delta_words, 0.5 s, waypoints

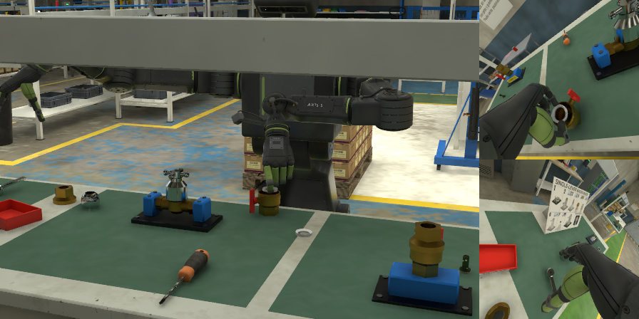R -576 308 1652, 0 100 0, -98 0 -22, 96, tips 15 -12 123, 21 106 124, 4 106 125, -13 107 122, -28 104 102. L 77 472 1543, 0 100 0, 4 0 100, 20, tips 17 -22 107, 17 -70 108, 6 -45 64, -10 -42 57, -22 -41 52. Base. Camera 1410, 0 24 97, 100 0 0

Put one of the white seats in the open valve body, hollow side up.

R right 0t500500500i500500500 L down 3 open 8t498506501i499494500m500500502r500500502l500500501 B500500500
